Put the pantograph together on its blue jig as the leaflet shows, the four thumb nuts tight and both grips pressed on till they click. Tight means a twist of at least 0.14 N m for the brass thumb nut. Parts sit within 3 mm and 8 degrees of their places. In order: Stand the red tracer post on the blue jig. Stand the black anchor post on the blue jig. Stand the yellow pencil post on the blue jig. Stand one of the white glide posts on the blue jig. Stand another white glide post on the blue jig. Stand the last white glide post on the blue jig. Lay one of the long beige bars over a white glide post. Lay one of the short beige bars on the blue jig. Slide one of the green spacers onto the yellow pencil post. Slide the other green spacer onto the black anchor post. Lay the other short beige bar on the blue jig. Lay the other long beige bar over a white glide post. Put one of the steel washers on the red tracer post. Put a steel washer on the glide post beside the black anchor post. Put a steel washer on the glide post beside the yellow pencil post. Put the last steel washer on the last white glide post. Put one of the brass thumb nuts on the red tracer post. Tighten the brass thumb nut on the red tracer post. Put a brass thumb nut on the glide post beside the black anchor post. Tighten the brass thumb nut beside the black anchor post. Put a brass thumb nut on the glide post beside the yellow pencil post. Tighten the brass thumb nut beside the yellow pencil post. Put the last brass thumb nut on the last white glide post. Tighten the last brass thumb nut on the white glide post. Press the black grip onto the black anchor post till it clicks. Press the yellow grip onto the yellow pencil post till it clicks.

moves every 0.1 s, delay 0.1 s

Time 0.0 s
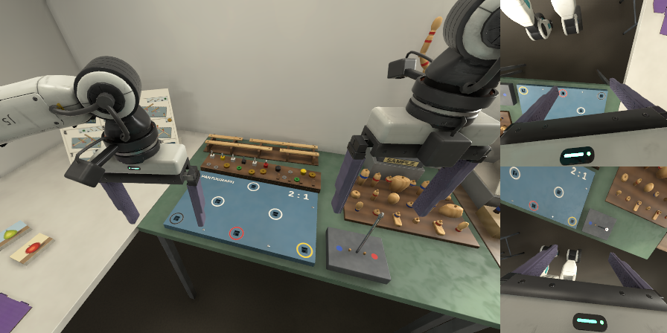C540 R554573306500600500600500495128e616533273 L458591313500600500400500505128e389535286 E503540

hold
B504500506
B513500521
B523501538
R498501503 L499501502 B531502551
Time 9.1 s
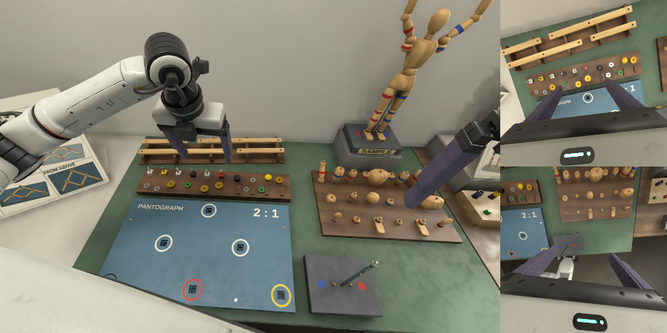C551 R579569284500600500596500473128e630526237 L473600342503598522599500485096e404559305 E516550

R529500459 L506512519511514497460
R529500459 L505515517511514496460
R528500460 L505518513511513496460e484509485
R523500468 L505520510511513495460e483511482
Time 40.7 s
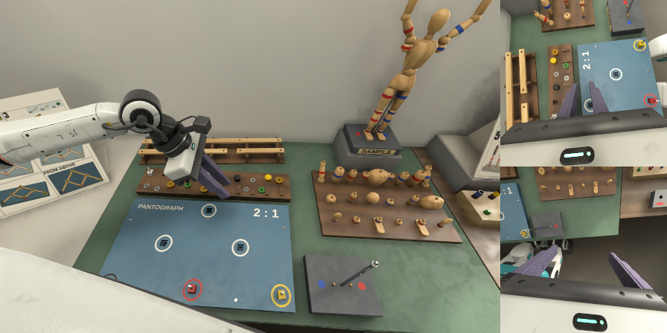C550 R596568254500600500596500472128e632531196 L481613328547588500501499400028e384554290 E516550

L471507546500493499500
L474511542500494499500
L479514535501495498500
L486516524501496499500
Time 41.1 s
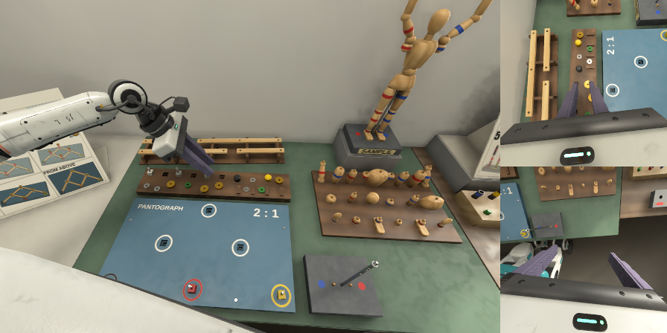C550 R596568254500600500596500472128e632531196 L470616346549587504509499400028e384554290 E516550

L494516511
L499512502501499500500
L500506500
hold
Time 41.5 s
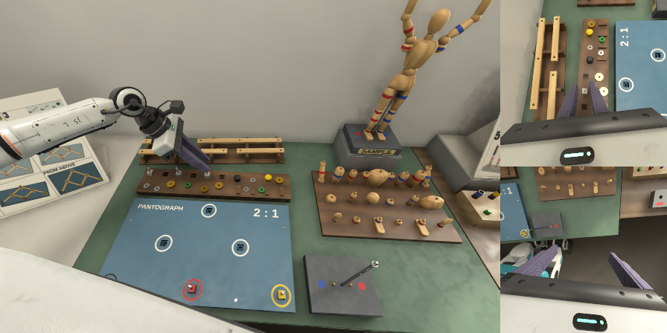C551 R598569257500600500596500473128e635532199 L468623354550586507514500401028e386557291 E516550

L500501500
hold
hold
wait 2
L500512500
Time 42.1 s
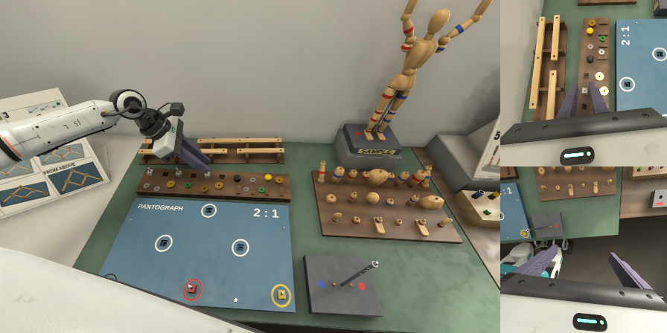C551 R598569257500600500596500473128e635532199 L467624354550586507514500401028e386557291 E516550

L500522500
L500517500
L500507500
hold
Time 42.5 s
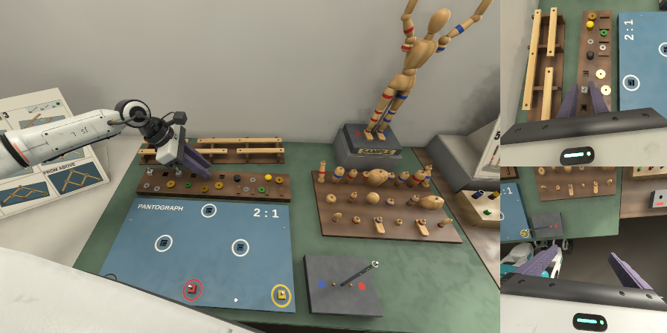C551 R598569257500600500596500473128e635531199 L467630354550586507514500401028e387560291 E516550

hold
L500500500500500500473
hold
hold
hold
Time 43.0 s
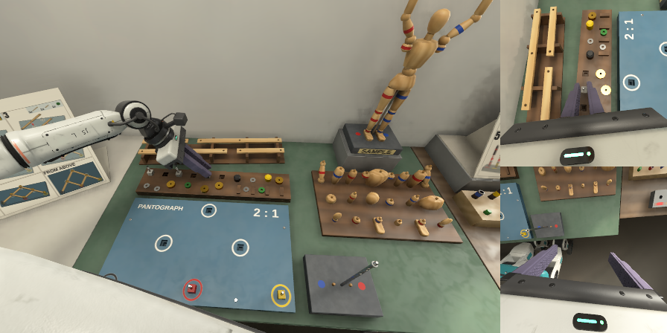C551 R598569257500600500596500473128e635532199 L467631354550586507514500401007e387560291 E516550

hold
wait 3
L500494500
L500488500
L500482500
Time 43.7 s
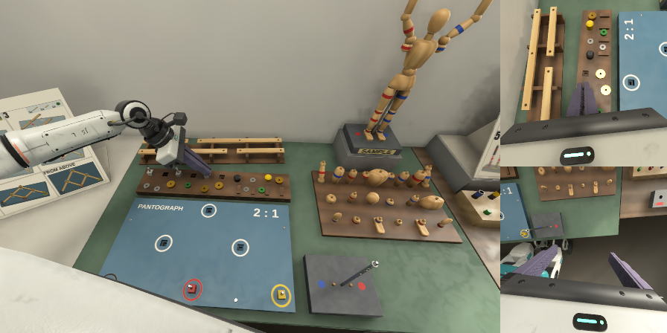C551 R598569257500600500596500473128e635532199 L467630354550586507514500401005e387560291 E516550

L500477499
L499469497
L498464492
L492466479
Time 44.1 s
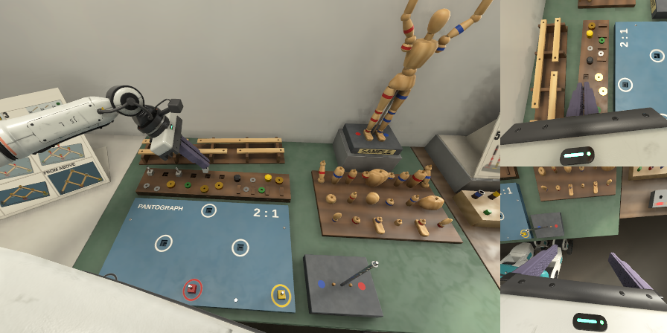C551 R598569257500600500596500473128e635532199 L467619353550586508514500401005e385556290 E516550

L487471465
L483480457
L482488453
L482495451
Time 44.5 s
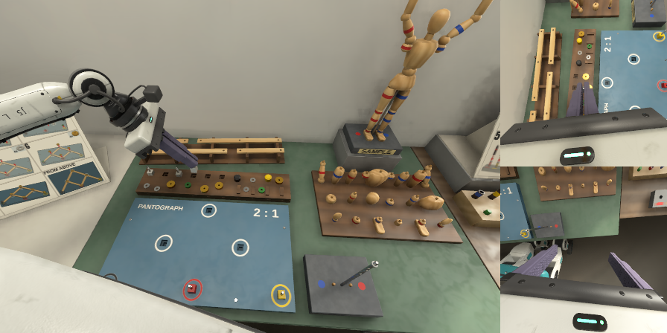C551 R598569257500600500596500473128e635532199 L462606340549587508515501401005e376547281 E516550

L481500451
L481505452
L482510452e491467460
L483517454
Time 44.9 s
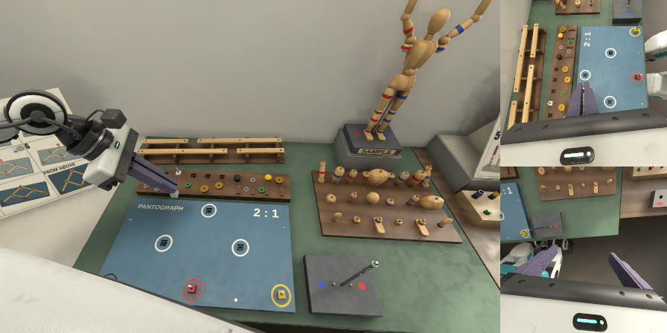C551 R598569257500600500596500473128e635532199 L453607316550586508515501401005e366528258 E516550

L484523459
L488528470
L493530482
L496525492
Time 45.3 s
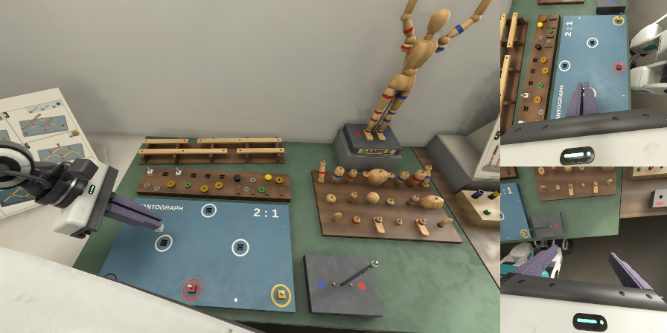C551 R598569257500600500596500473128e635532199 L447615301550586508515501401005e366521250 E516550

L498517498
L500509500
L500504500
hold
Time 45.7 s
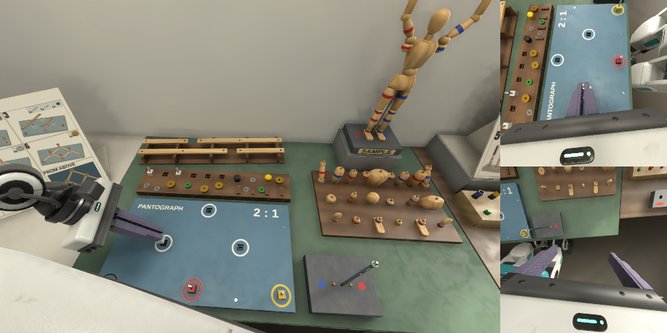C551 R598569257500600500596500473128e635531199 L447624299550586507514500401005e366523253 E516550

hold
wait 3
L500502500
L500504500
L500508500
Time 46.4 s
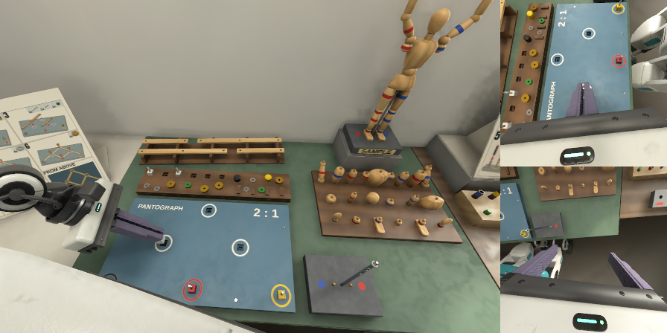C551 R598569257500600500596500473128e635531199 L446624299550586507514500401005e366523253 E516550

L500510500
L500510500
L500508500
L500507500
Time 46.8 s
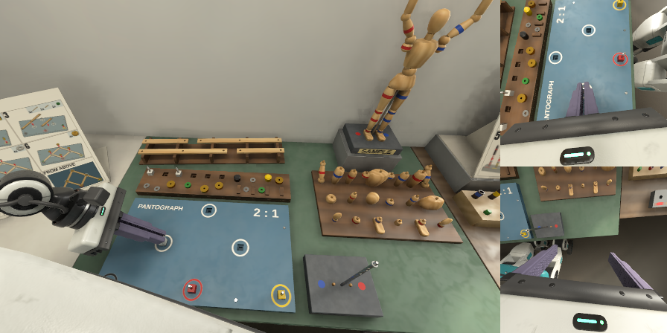C551 R598569257500600500596500473128e635531199 L446629299550586507514500401005e366525256 E516550

L500506500
L500504500
hold
hold
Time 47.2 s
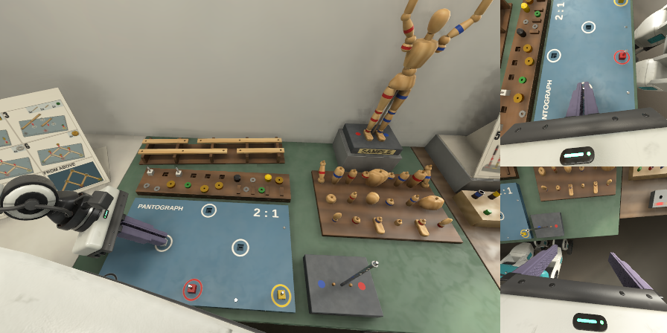C551 R598569257500600500596500473128e635531199 L446631299550586507514500401005e366526256 E516550

L500501500500500500523
hold
hold
hold
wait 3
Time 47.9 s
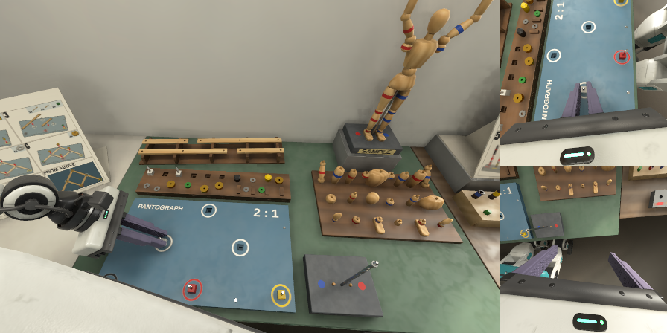C551 R598569257500600500596500473128e635532199 L446631299550586507514500401026e366526257 E516550

hold
L500494500
L500485500
L500475505500500501500
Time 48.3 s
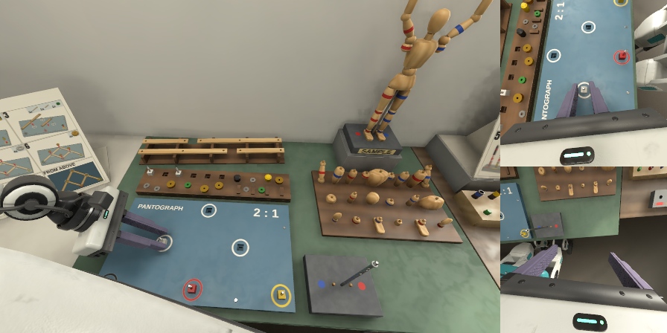C551 R598569257500600500596500473128e635532199 L446630299550586507514500401028e366526256 E516550

L500469514500500502500
L499471527499500502500
L499479539499500503500
L499487548499500503500
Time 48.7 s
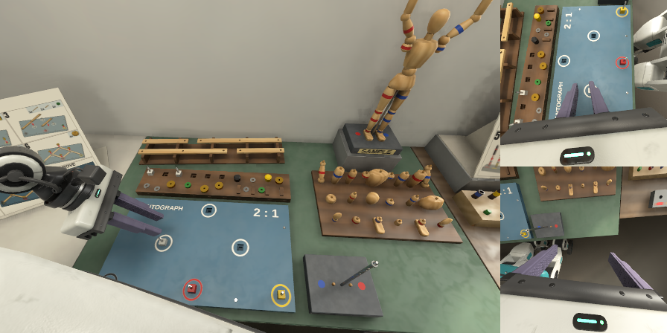C551 R598569257500600500596500473128e635532199 L446618305548588507515500401028e366524254 E516550

L499492551500500503500
L499496552500500503500
L498499552500500503500
L498503552500500504500
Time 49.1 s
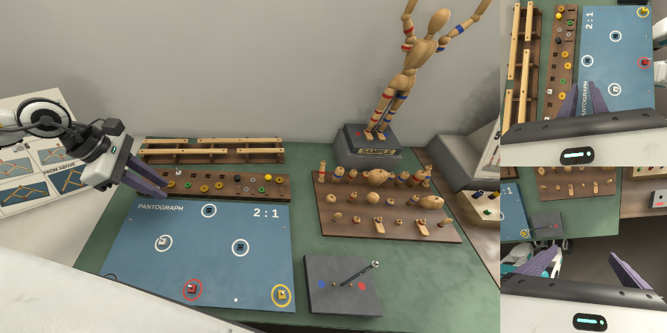C551 R598569257500600500596500473128e635531199 L445613330543590505514499401028e370540271 E516550

L498507551500500504500e521523537
L499512546501499503500e522519533
L498517537501499503500
L498520523501500503500
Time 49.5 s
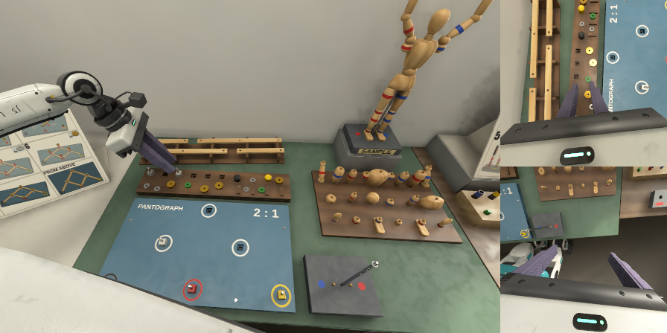C550 R596568254500600500596500472128e632531195 L444616349539592504513499401028e378549285 E516550

L499518510
L499513502
L499506500
hold
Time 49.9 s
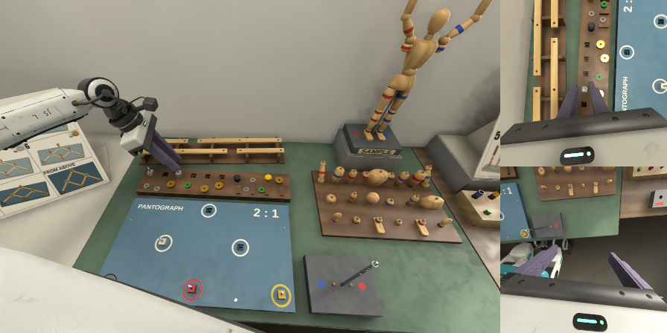C550 R596568254500600500596500472128e632531195 L443623353537593505513500401028e380551286 E516550

L500501500
hold
hold
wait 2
L500512500
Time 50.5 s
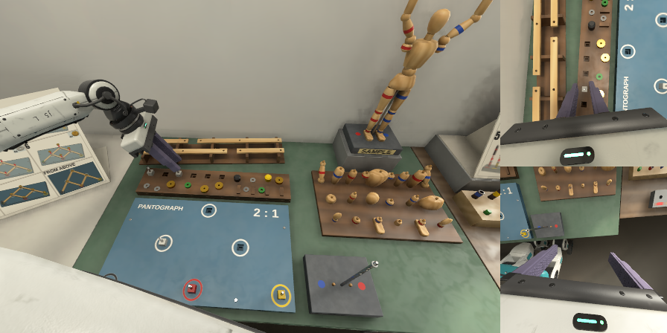C550 R596568254500600500596500472128e632531196 L443623354537593505513500401028e380551286 E516550

L499522500
L499518500
L500508500
hold
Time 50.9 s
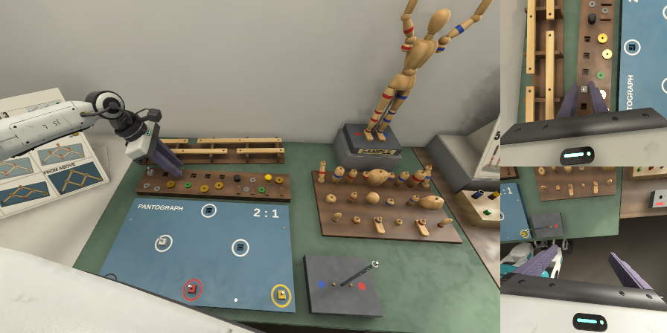C550 R596568254500600500596500472128e633530195 L443630353537593505513500401028e381553286 E516550

hold
L500500500500500500472
hold
hold
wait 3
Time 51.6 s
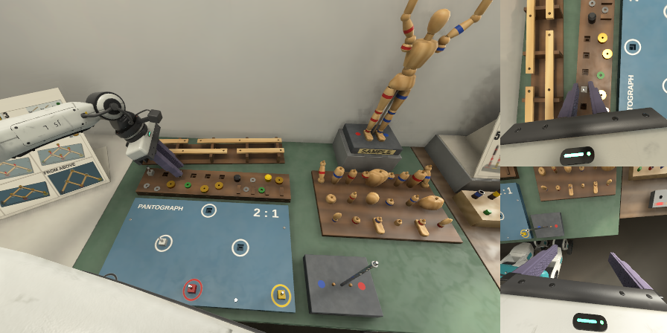C550 R596568254500600500596500472128e632531196 L443630354537593505513500401013e381554286 E516550

hold
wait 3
L500494500
L500488500
L499483500
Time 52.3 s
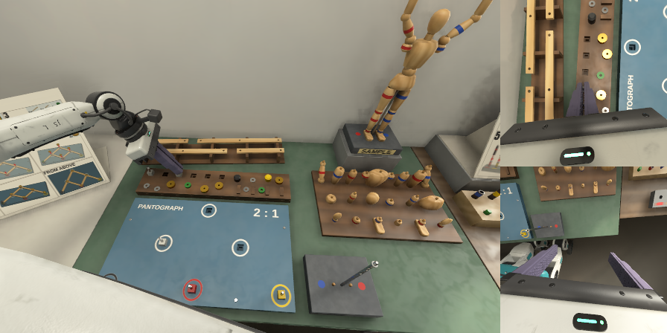C550 R596568254500600500596500472128e632531196 L443628354537593505513500401005e380553286 E516550

L500479500
L502471498
L506465494
L515468483
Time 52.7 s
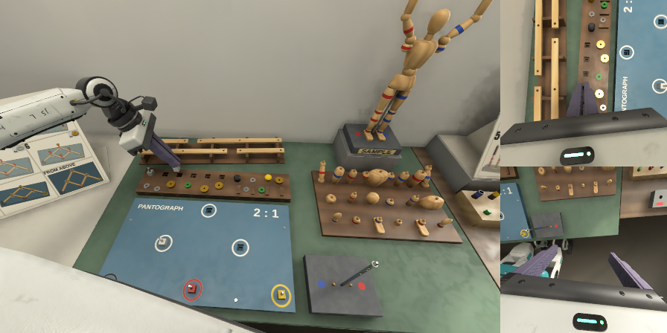C550 R596568254500600500596500472128e632531196 L444617353537593505513500401005e379549285 E516550

L524473473
L529481467
L531487465
L532492463
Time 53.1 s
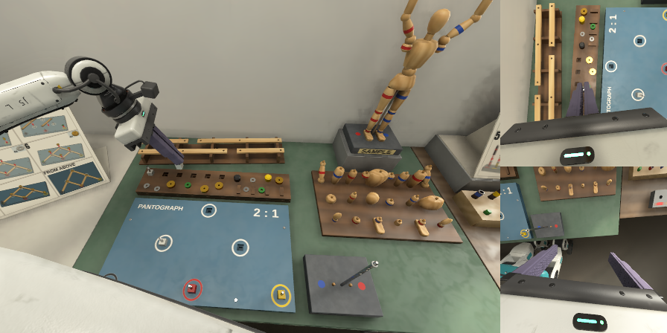C550 R596568254500600500596500472128e632530196 L453607343537593506513501401005e377547284 E516550

L533495463
L533498462
L533500462
L533503463e509506511
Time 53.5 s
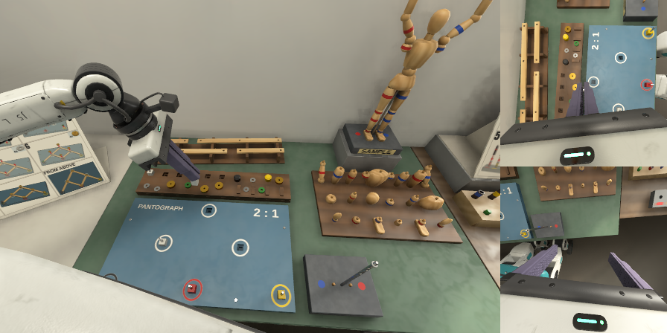C550 R596568254500600500596500472128e632530196 L467605326537593506513501401005e377547284 E516550

L532505463
L532507463
L532511464
L531516466
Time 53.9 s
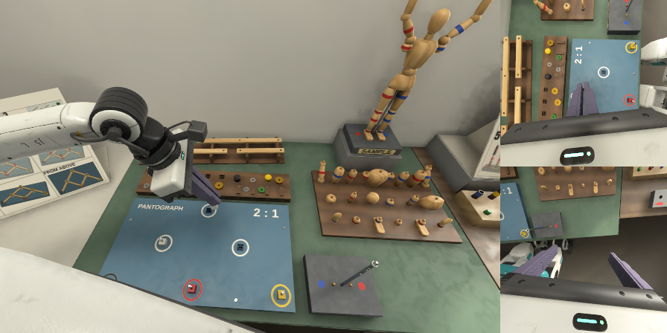C551 R598569257500600500596500473128e635532199 L484608309537593506514500401005e387555293 E516550

L528521468
L521525476
L513527484
L506522492
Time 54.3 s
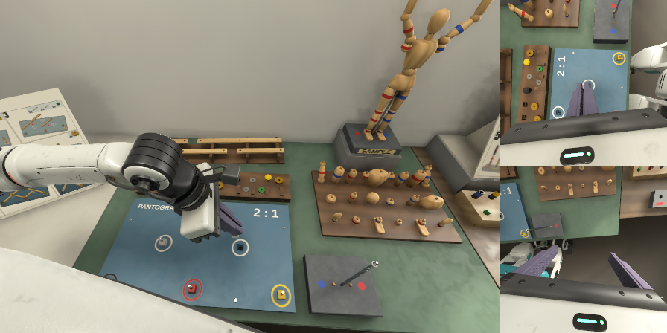C551 R598569257500600500596500473128e635531199 L495618297537593505514500401005e396565297 E516550

L502515498
L500509500
L500504500
hold
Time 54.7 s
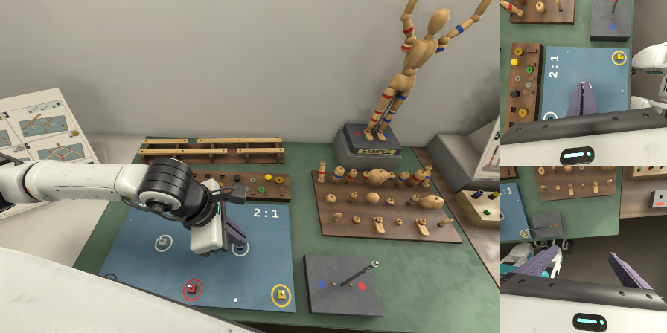C551 R598569257500600500596500473128e635532199 L496624296537593505514500401005e396567296 E516550

hold
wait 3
L500502501
L500505501
L500509500
